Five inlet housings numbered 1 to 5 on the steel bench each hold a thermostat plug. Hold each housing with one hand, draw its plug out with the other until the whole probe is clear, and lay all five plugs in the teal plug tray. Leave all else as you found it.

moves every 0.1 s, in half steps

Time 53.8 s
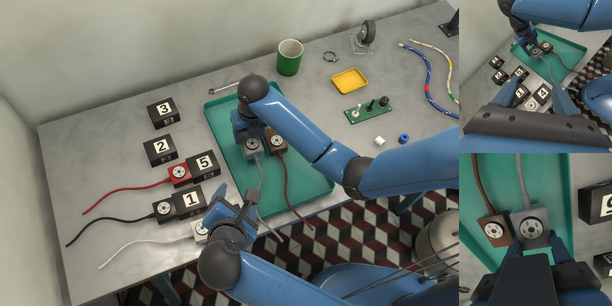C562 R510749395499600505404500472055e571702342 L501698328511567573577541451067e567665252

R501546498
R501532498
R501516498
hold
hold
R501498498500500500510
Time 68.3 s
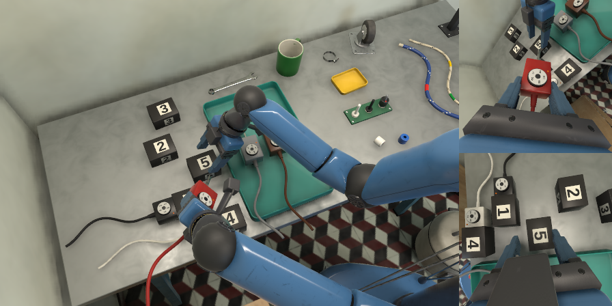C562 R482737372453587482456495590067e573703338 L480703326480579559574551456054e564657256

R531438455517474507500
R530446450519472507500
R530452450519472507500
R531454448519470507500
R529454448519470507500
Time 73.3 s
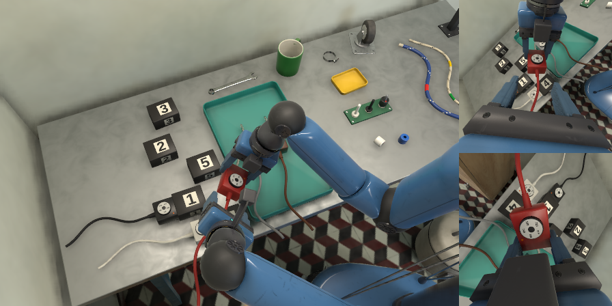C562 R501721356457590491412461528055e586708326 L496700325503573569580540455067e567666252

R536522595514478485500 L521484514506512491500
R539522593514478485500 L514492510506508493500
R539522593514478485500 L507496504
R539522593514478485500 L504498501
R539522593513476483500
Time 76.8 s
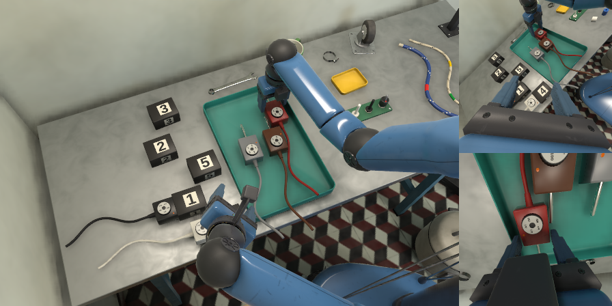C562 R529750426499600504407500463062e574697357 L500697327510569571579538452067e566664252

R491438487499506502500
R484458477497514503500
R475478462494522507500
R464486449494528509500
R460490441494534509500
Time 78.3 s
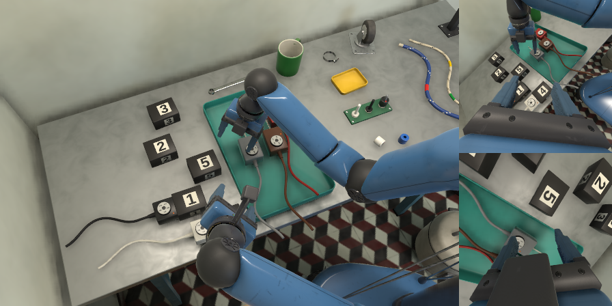C562 R499737385475597493414481546077e573703340 L500697327510569571579538452067e566664252

R458500441483532508500
R458502441485532508500
R460502441483534508500
R460502441483534508500
R458502441483532508500
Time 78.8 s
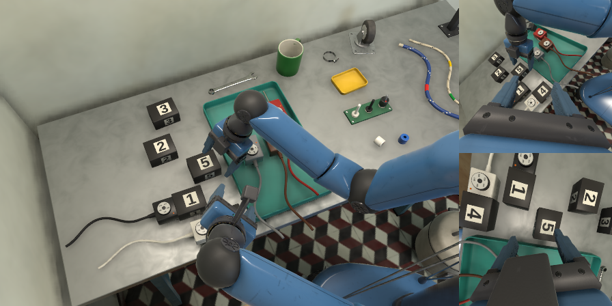C562 R488738369465593489435484574077e574704335 L500697327510569571579538452067e566664252

R458504441481532507500
R460504441479532507500
R461504444482530505500
R462506448482526505500
R470506459484522506500
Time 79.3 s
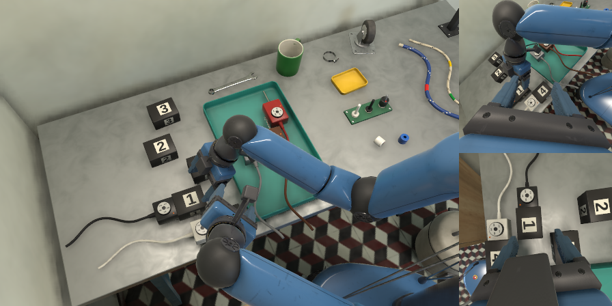C562 R476739353456588484460496591077e574705330 L500697327510569571579538452067e566664252

R483502472491514504500
R492500485495508503500
R497500495
hold
hold
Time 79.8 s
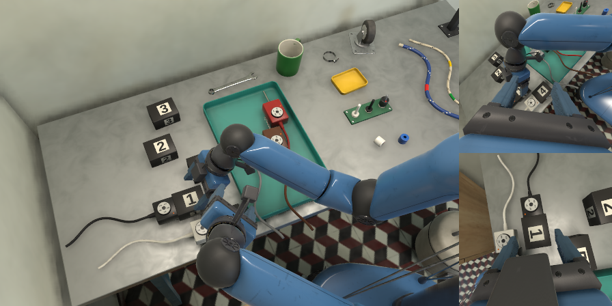C562 R474740349453587483467500594077e574705329 L500697327510569571579538452067e566664252

R497510497
R493524494
R486538492
R477546492
R479540492
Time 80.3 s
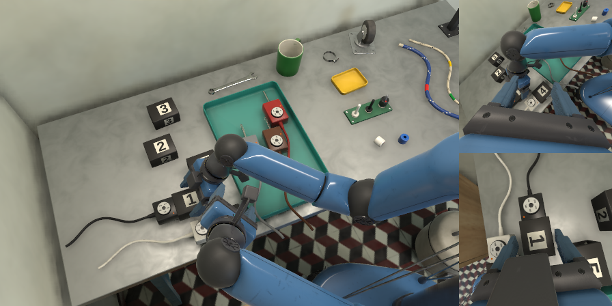C562 R470749347453587483467500594077e572705329 L500697327510569571579538452067e566664252

R486526496
R492512498
hold
hold
R502498501500500500460
R502500501500500500460
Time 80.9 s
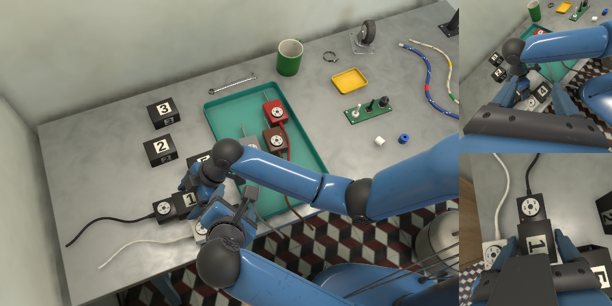C562 R468752347453587483467500594077e571704329 L500697327510569571579538452067e566664252

R500500500500500500460
hold
R501498498500500500460
R501498498500500500490
R500496500500500500490
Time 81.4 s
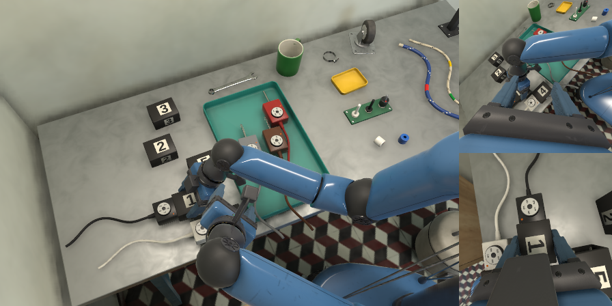C562 R468752347453587483467500594065e571704329 L500697327510569571579538452067e566664252

R500486500499500502490
R500472500499500504500
R500452500496500507500
R502434501495500511500
R513428499498494514500
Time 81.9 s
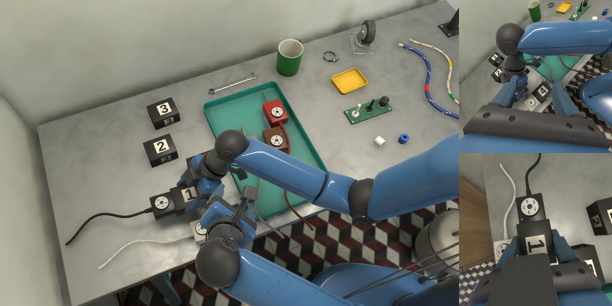C562 R469740347448583481466500594065e572705329 L499697327510569571579538452067e566664252

R525434501500486515500
R539442502503480513500
R549446501505474514500
R553452502506470514500
R555456503507470512500
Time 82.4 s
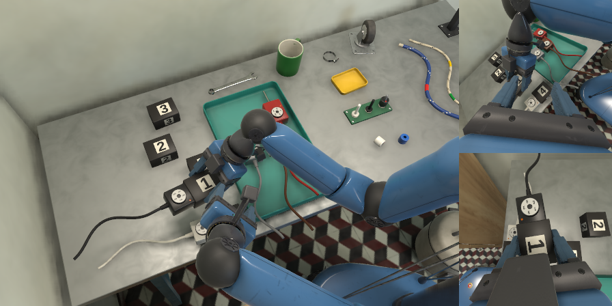C562 R481726347443577472446490584065e580707329 L500697327510569571579538452067e566664252

R557460503509472513500
R557460503508472515500
R558460501506472514500
R555460503508472517500
R555460503508474517500
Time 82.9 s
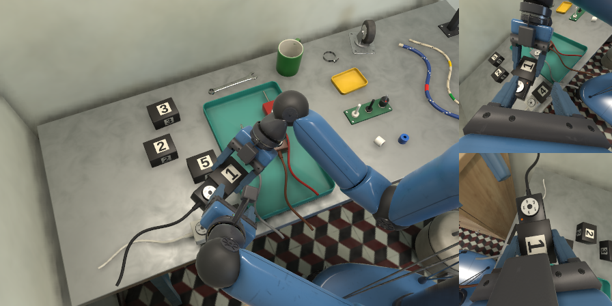C562 R496715348441572463429475566065e588708327 L500697327510569571579538452067e566664252

R555460503508474517500
R553462502508476517500
R545468502506478514500
R533478501504484509500
R520486501502492507500
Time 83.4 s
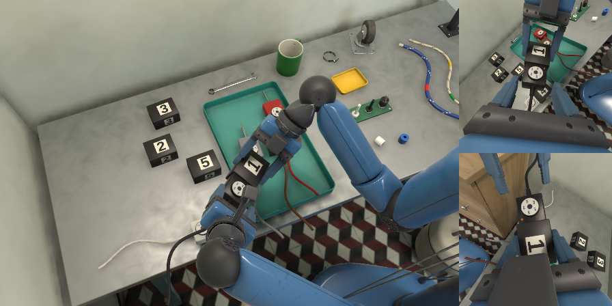C562 R508707348440568457422463550065e591708326 L500697327510569571579538452067e566664252

R508492500501496504500
hold
hold
hold
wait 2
L503506505
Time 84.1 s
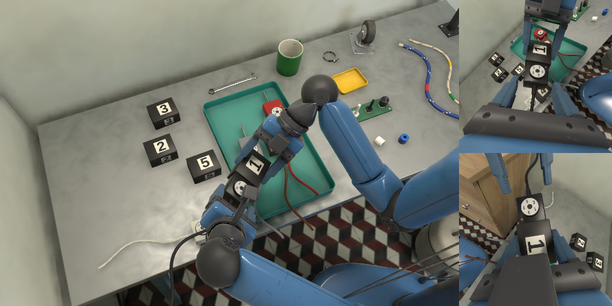C562 R509706348440567456421462549065e592708326 L500697327510569571579538452067e566664252

L503514513
L504522522
L505528528
L504524524
L502514515
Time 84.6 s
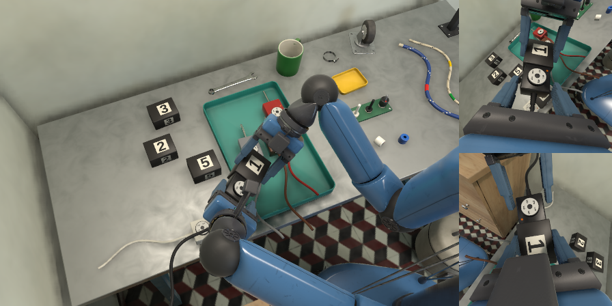C562 R508706348440567456421462549065e592708326 L500703333510569571579538452067e566661255

L502506507
hold
hold
L501500498500500500460
L500500500500500500460
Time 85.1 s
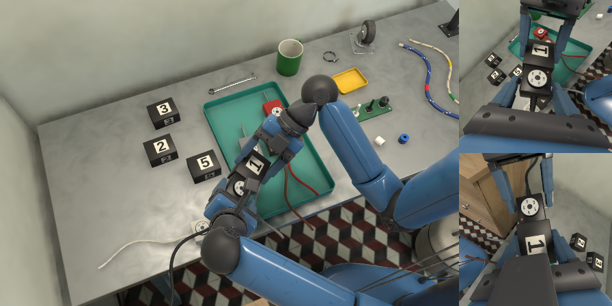C562 R509706348440567456421462549065e592708326 L501704334510569571579538452067e566661256

L500498500500500500460
L502498501500500500460
L502500499500500500490
L502500499500500500490
L501498498500500500490
